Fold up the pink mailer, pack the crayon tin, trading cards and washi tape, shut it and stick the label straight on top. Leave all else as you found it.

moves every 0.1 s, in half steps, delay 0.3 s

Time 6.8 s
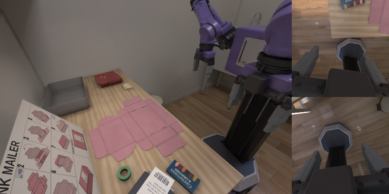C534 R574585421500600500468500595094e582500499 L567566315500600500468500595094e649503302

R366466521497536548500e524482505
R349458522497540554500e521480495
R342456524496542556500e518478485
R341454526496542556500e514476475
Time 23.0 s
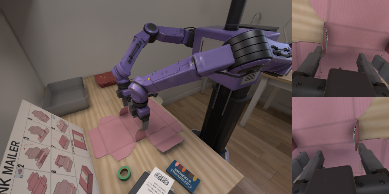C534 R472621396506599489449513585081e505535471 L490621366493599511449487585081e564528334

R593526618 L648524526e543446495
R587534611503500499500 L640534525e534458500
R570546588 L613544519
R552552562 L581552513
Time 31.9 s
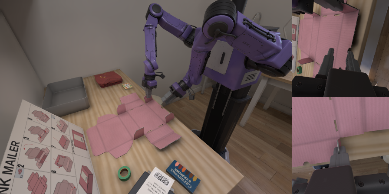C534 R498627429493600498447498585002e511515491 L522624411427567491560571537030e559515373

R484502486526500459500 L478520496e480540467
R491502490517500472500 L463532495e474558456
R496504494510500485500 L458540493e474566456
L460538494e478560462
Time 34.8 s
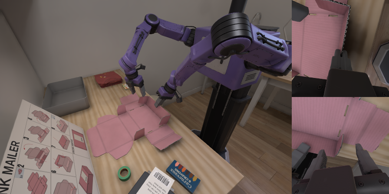C534 R483615420516598511413509548067e506526483 L510629408454588507579538548003e559522349

R423516450486414510500
R428526454486418510500e492560465
R434542458486424508500 L499508502505500498500
R449562470490438505500
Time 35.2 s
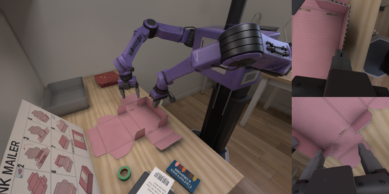C534 R472616412507600507400507501078e504533479 L508628406479595522585506552003e561528339

R464576482494456504500
R479570492497472503500
R491546497
L501508503503500499500
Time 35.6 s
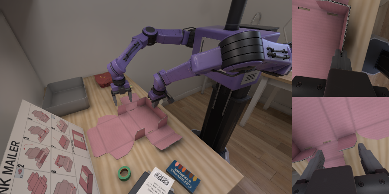C534 R461621406501600501409502458078e503543473 L507628406483595525585502552002e561530337

hold
hold
hold
hold
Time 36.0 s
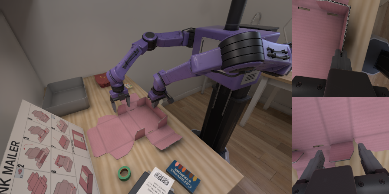C534 R458630405500600500415500447078e503549471 L507628406483595525585501552002e561531337

hold
R498502499
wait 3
R496510499500500500494
R496516499500498500488
R496522499
R498522499500498500485
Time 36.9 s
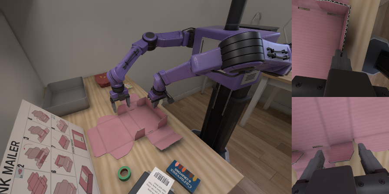C534 R458630404500600500415500447078e503549470 L507628406483595525585501552002e561531337

hold
R499514502499500502500
R501508503493500514500
R504502506483502528495e489472564
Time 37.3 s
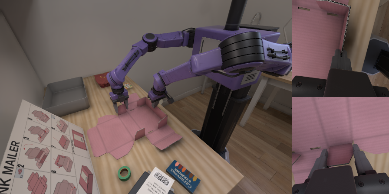C534 R458632404499600499415499447055e503550470 L507628406483595525585501552002e561531337

R508496507474502541500
R511494511470500546500
R513494511468500550500e500464585
R517490511467498549500
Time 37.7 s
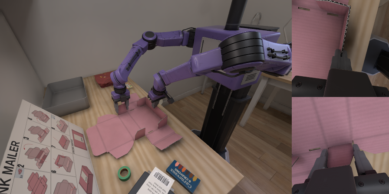C534 R458632404490599494416488447055e503548473 L507628406483595525585501552002e561531337

R520494510467498548500
R521496508469498542510
R516500504479498528504
R512502502488498515500
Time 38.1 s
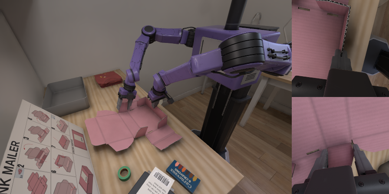C534 R460631406461590478424456453055e502542487 L507628406483595526586501552002e561531337

R519504507493498508500
R525504514495498507509
R525504514
hold
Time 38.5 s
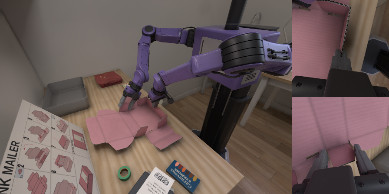C534 R461630407447578467433438459060e503543495 L507628406484595527586500551002e561531336

R514510507
hold
hold
R507506505505500493500
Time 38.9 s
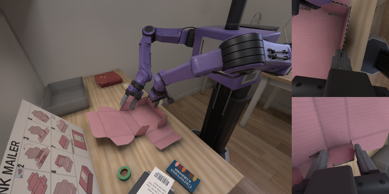C534 R464629408444575465436434460063e503543498 L508628406484595527586500551002e561531336

R517502513515500476500e502474490
R529496519529500455500e503454475
R536488524538500437500e503450465
R542488524544500427500e500464453
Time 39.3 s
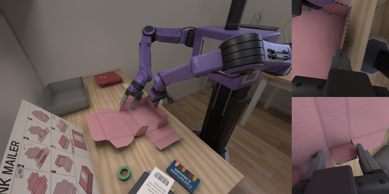C534 R464629409445576466435435459071e503543498 L508628406484595527586500551002e561531336

R545488523545500425500e498484448
R547492522542500428507
R549500523534498442500
R545508523524498458500
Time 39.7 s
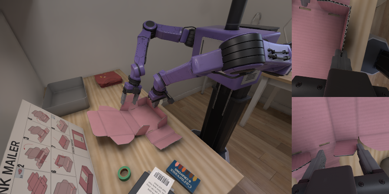C534 R468625412471594483420466450072e504536494 L508628406484595527586500551002e561531337

R542522524513498477500
R536530524506500489486
R527534519
R517530511
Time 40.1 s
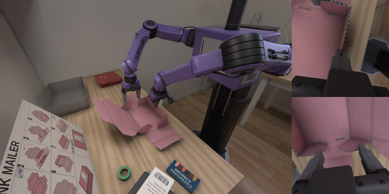C534 R474621414497600498415497447080e504534487 L508628406484595527586500551002e561531337

R509528505505500493500
hold
hold
hold
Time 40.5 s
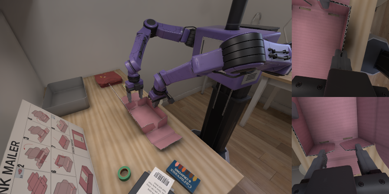C534 R479622417497600498415497448065e504533490 L508628406483595526586501551002e561531337

hold
R504520506505502493500
R509518510505506493494
R512520513
R510522512502504494486
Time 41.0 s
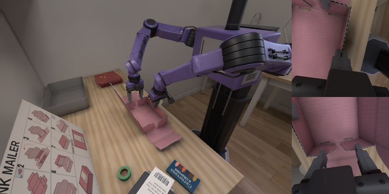C534 R479623417497600498415497448065e504533490 L508628406483595526586501551002e561531337

R508518512502502494500
R509514510
hold
hold
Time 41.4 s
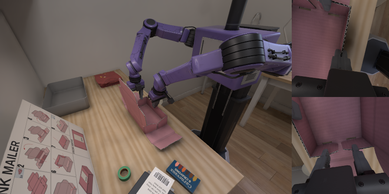C534 R481624418498600499414498450052e504533490 L508628406484595527586500551002e561532336

hold
hold
L499508497498500499522
L501502496498502499500
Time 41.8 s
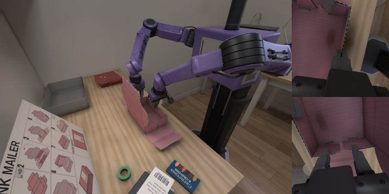C534 R481624418499600499413499450051e504533491 L508628406484595527586500551002e561531336

L507474492500504500500
L513442481500500500500
L516438463500484496500
L518450445498466489497
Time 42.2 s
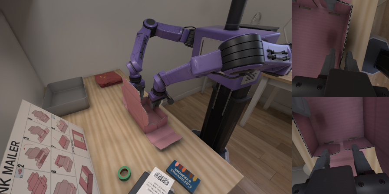C534 R482624419500600499413499450052e504533491 L508629406485595526586500551024e561532337

L526464420499446480500e544456467
L531468400498430476500e554452463
L534474387496420475496e558452464
L535482378495416474492
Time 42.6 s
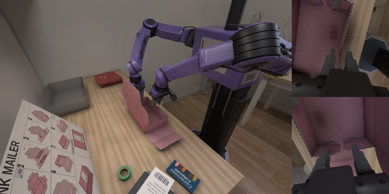C534 R482624419500600500413500450052e504533491 L510620401484596525583499556024e566525333

L534494374493414478500
L534502370492412480496
L534508368492412482500e546466485
L534512368490412481500e542474486
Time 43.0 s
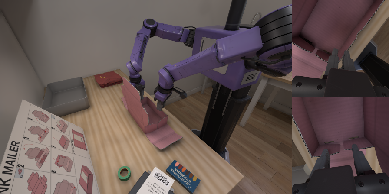C534 R482624419500600500413500450052e504533491 L515616384488598518553491585013e575517327

L535512366490412481500
L534516370489414483491
L532528380490420486500
L527544399492432486500
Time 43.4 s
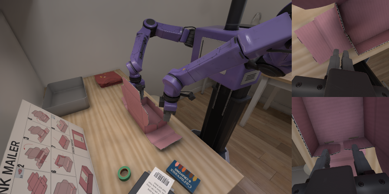C534 R482624419500600500413500450052e504533491 L521616363491599509506491599009e583511324

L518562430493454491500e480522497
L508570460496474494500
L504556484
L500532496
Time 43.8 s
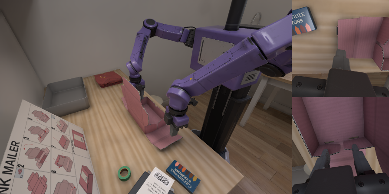C534 R482624419500600500413500450052e504533491 L525619345497600502465497594000e586509323

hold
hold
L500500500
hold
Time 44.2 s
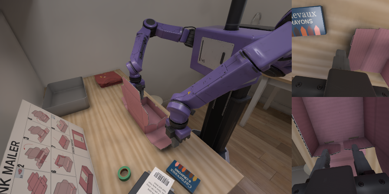C534 R482624419500600500413500450051e504533491 L527630338500600500450500587000e582513323

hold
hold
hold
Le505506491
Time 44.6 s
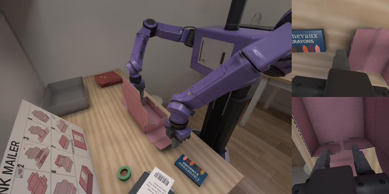C534 R482624419500600500413500450051e504533491 L527630338500600500450500587000e582514323

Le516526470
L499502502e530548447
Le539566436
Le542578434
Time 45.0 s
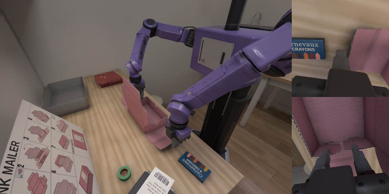C534 R482624419500600500413500450051e504533491 L527630338500600500450500587000e582514323

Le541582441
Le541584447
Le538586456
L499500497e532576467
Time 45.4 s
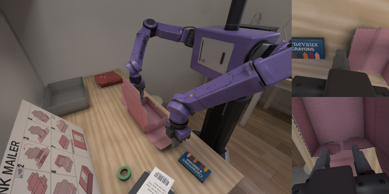C534 R482624419500600500413500450052e504533491 L527630338500600500450500587000e588523313

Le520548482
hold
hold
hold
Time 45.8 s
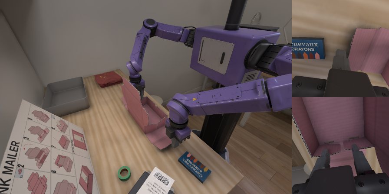C534 R482624419500600500413500450052e504533491 L527630338500600500450500587000e594536306

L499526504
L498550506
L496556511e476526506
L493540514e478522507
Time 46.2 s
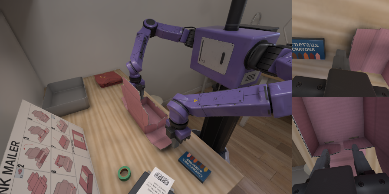C534 R482624419500600500413500450051e504533491 L527630338500600500450500587000e595539305

L489516519505500504500
L488498521511500506500
L485484522517500511500
L484472526522500515510
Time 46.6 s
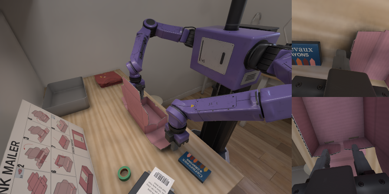C534 R482624419500600500413500450051e504533491 L527637339500600500450500587000e592542306

L476462530523500517507
L470456534524500522504
L462450533524498526500
L460446534529496532523
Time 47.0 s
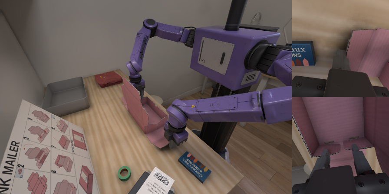C534 R482624419500600500413500450051e504533491 L525636342495600507450491586008e594543305

L456450537535494537500e549524482
Re497508501 L455458541545494540518
L455474547550494542500
L455486552553494541510
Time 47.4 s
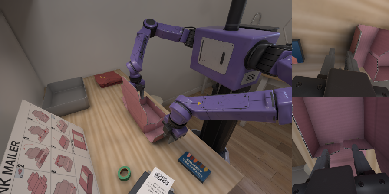C534 R482624419500600500413500450051e504533491 L520628348482596521452473584028e599543302

L454494555546494536500
L454500560534492530500
L457504559506490517500
L463504554483486506500
